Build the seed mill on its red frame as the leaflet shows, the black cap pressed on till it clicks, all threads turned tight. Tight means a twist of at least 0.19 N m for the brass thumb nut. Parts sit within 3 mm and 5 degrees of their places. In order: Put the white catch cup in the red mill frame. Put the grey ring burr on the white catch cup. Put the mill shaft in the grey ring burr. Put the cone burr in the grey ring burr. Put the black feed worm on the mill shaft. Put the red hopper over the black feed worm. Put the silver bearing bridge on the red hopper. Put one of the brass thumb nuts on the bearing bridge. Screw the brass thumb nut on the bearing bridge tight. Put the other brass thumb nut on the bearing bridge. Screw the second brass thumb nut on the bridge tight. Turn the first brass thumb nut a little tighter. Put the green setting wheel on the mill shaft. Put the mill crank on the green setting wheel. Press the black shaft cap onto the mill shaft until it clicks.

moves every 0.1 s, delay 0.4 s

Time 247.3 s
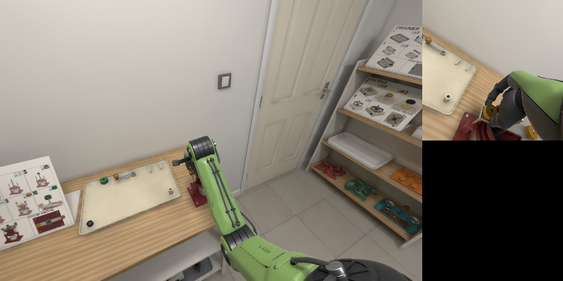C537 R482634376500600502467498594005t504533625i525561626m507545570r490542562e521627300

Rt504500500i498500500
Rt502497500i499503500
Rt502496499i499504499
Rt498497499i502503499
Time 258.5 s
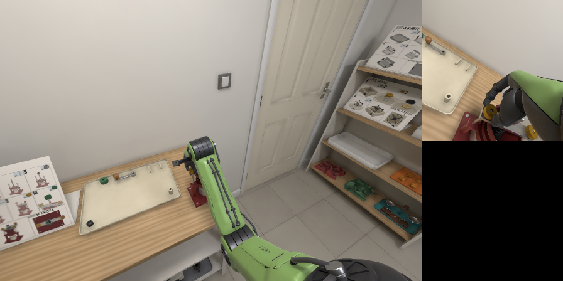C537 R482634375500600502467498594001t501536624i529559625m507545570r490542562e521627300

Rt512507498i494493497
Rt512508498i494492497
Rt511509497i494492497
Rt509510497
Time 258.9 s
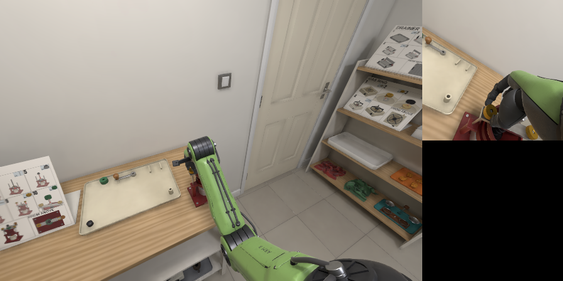C537 R482634376500600502467498594005t504533624i525561625m507545570r490542562e521627300

Rt507511497
Rt503498500i499502500
Rt502496500i499505500
Rt500496500i500504500
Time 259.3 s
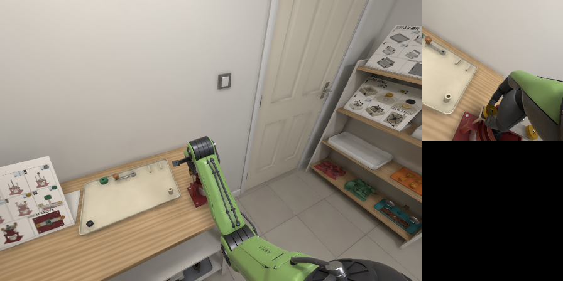C537 R482634375500600502467498594010t513530625i517564625m507545570r490542562e521627300

Rt494498500i506502500
Rt487502500i512497500
Rt484507500i514494500
Rt489508499i510492499
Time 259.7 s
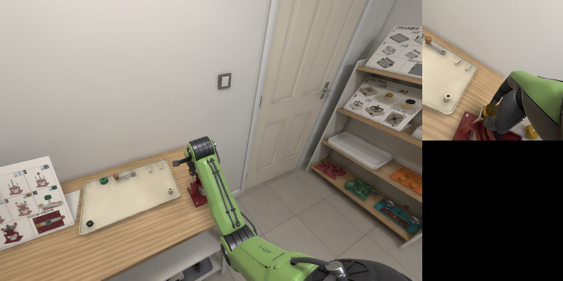C537 R482634375500600502467498594014t516527625i515567625m507545570r490542562e521627300

Rt498509499i503492499
Rt505510499i496490498
Rt508510499i494490497
Rt508506500i495493498
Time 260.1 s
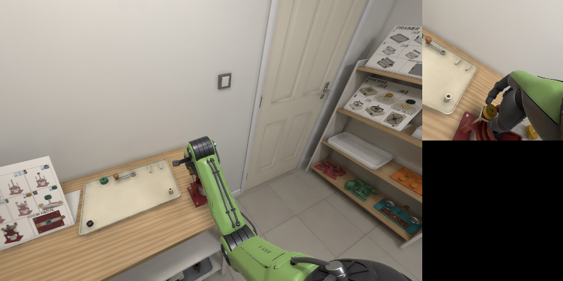C537 R482634375500600502467498594010t502529625i528564626m507545570r490542562e521627300

Rt509505500i496494498
Rt509505499i495494498
Rt510505498i494494497
Rt511506498i494494497
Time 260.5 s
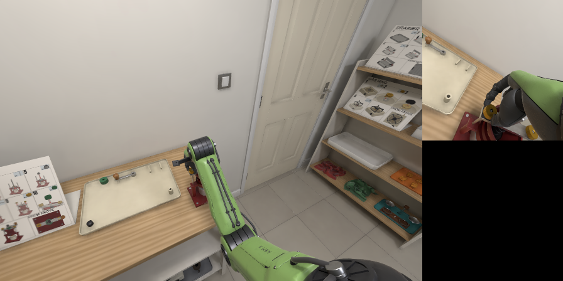C537 R482634376500600502467498594000t502536624i528558625m507545570r490542562e521627300

Rt511507498i494493497
Rt511508497i494493497
Rt510509497i495492497
Rt509510497
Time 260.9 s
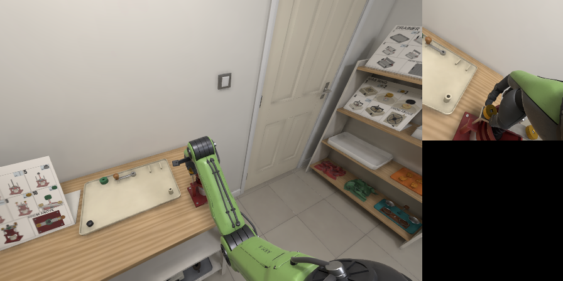C537 R482634376500600502467498594005t505533624i524560625m507545570r490542562e521627300

Rt504500500i498501500
Rt503497500i499504500
Rt501496500i499505500
Rt496497500i503503500
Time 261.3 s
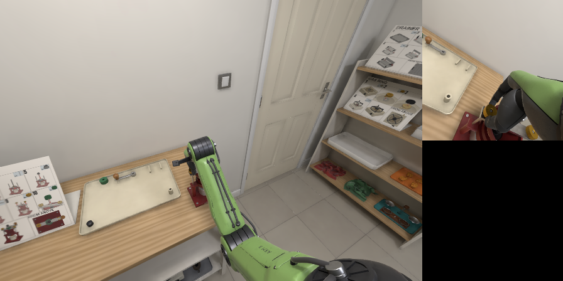C537 R482634375500600502467498594010t513530624i516563625m507545570r490542562e521627300

Rt489501500i510500500
Rt485505500i514495500
Rt486508500i513493500
Rt494508499i506492499
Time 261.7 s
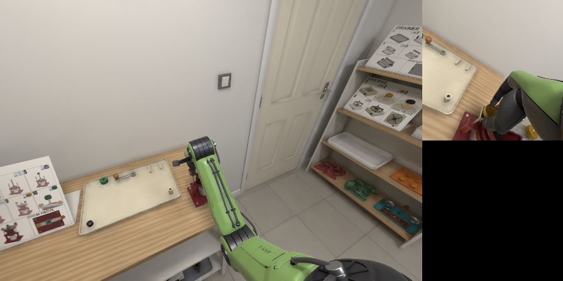C537 R482634376500600502467498594015t516526624i515567625m507545570r490542562e521627300

Rt503510499i499491498
Rt508511499i494489498
Rt509506500
Ri495493498
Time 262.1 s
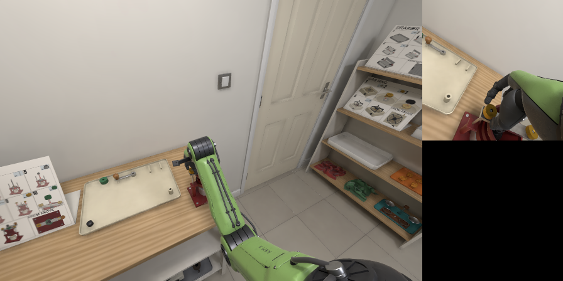C537 R482634376500600502467498594008t500531625i530563625m507545570r490542562e521627300

Rt509505499i495494497
Rt510505499i494494497
Rt511506498i494494497
Rt512507498i494494497
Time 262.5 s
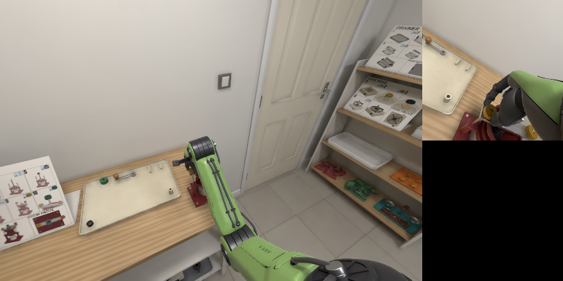C537 R482634376500600502467498594001t502535625i528558625m507545570r490542562e521627300

Rt512508497i494493497
Rt511509497i494492497
Rt510510497
Rt506501500i498500500
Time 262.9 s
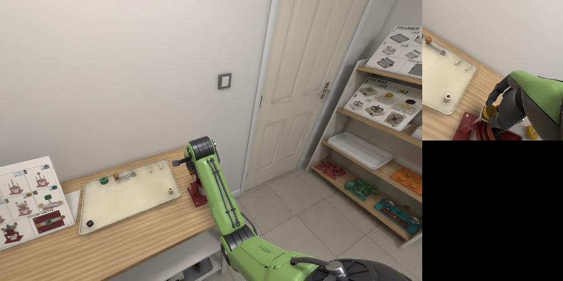C537 R482634376500600502467498594006t505532624i523561625m507545570r490542562e521627300

Rt504498500i499503500
Rt503497500i500504500
Rt499497499i501503499
Rt492500500i507501500
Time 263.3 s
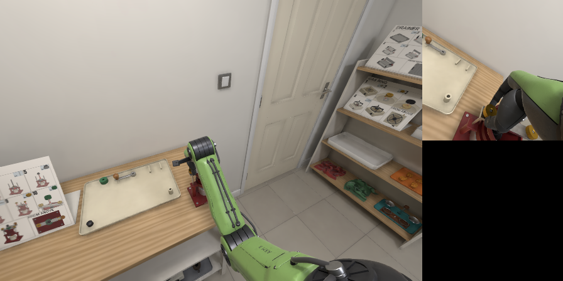C537 R482634375500600502467498594011t514529625i515564625m507545570r490542562e521627300

Rt486504500i513497500
R500500500t485507500i514493500
Rt491508500i509492500
Rt499509499i501491499
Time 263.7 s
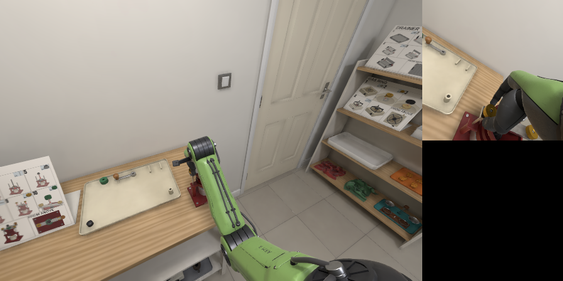C537 R482634375500600502467498594016t515526624i516568625m507545570r490542562e521627300

Rt506510499i495490498
Rt509510499i494490497
Rt509506500i495493498
hold
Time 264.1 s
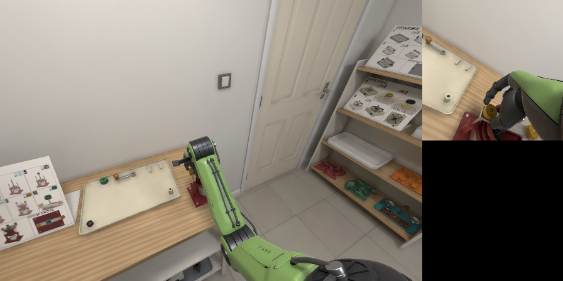C537 R482634376500600502467498594006t500532625i531561625m507545570r490542562e521627300

Rt509506499i495493497
Rt510506498i495493497
Rt510507498i494493497
Rt510507498i494493497
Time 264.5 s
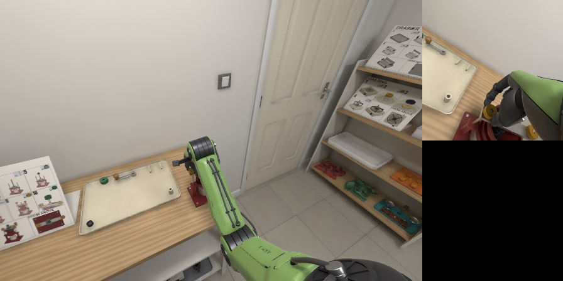C537 R482634376500600502467498594003t502535625i528559625m507545570r490542562e521627300

Rt510508498
Ri496492497
Rt508510497
Rt502499499i499501499
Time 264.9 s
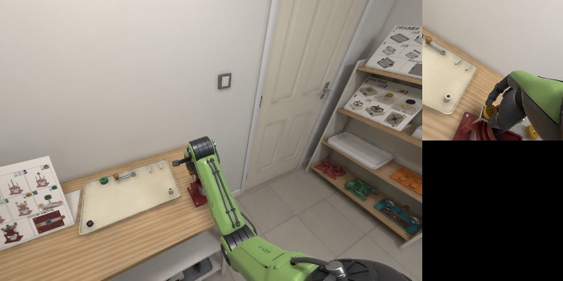C537 R482634375500600502467498594007t506532625i524561625m507545570r490542562e521627300

Rt500496499i501504499
Rt499496500
Rt495499500i504502500
Rt491503500i508498500
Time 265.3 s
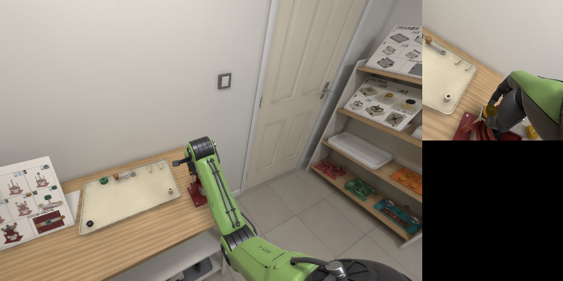C537 R482634375500600502467498594010t511530625i519563625m507545570r490542562e521627300

Rt489506500i510495500
Rt492507500i508493500
Rt498507500i502493500
Rt505509500i497491499
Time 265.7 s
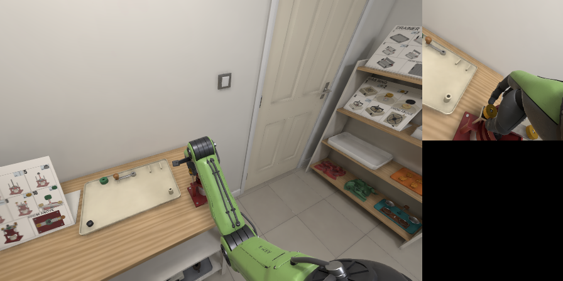C537 R482634376500600502467498594015t508526624i522567625m507545570r490542562e521627300

Rt509510499i494490498
Rt510506500
hold
Ri496493498
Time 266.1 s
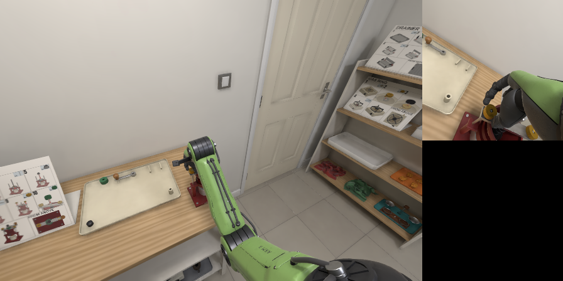C537 R482634376500600502467498594003t500534624i530559625m507545570r490542562e521627300

hold
Ri496493497
Rt507507499
Ri496493497
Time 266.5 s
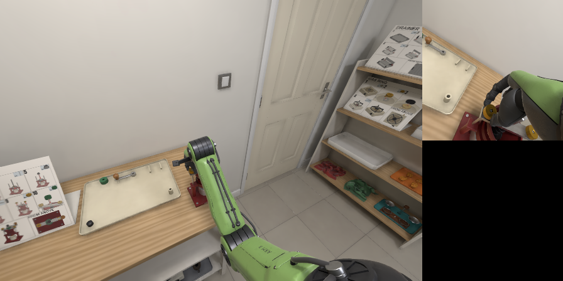C537 R482634376500600502467498594003t503534625i528558625m507545570r490542562e521627300

Rt508507499
hold
Rt505509498
Rt501504499i500496498
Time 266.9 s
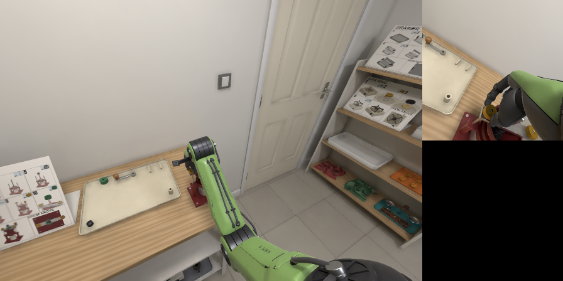C537 R482634376500600502467498594004t503534625i527559625m507545570r490542562e521627300

Rt497499499i503501499
Rt497497500i503503500
Rt500496500i500505500
Rt506494500i494506500
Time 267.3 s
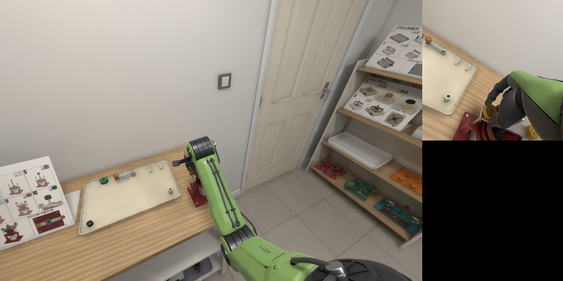C537 R482634376500600502467498594004t504533625i526560625m507545570r490542562e521627300

Rt511494500i490505500
Rt511496500i489503500
R500500500t499501500i500500501m500500501
Rt503500500i497501500m499499504r500499503
